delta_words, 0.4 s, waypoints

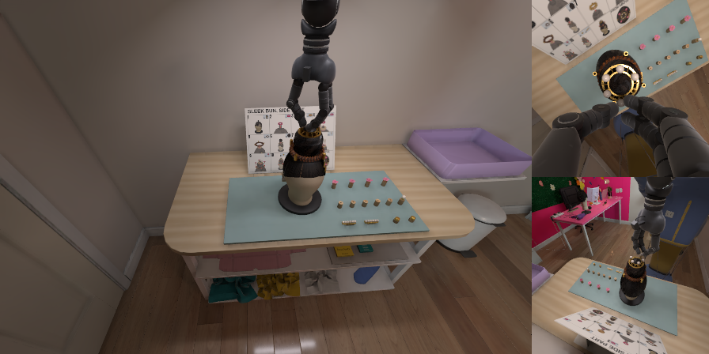R 121 284 568, 2 100 -2, 86 -3 -51, 5, tips 0 -14 177, 15 14 178, -15 13 178. Base. Camera 658, 0 66 75, 100 0 0

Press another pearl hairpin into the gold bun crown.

R right 1 down 3 close 5t500505500i500496500m500496499 B500500500
